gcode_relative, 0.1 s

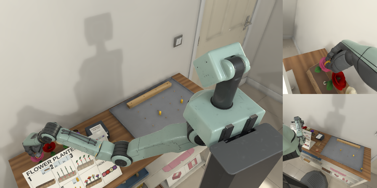R 507 672 183, 5 9 -99, 69 71 10, 4, tips 20 45 148, 31 69 151, 8 66 149, -13 52 67. Base. Camera -337 438 1215, 68 -30 -67, -41 -91 -1

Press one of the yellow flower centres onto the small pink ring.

G91 G1 X0.0 Y0.0 Z0.0 A0.0 B0.0 C0.0 S0.0
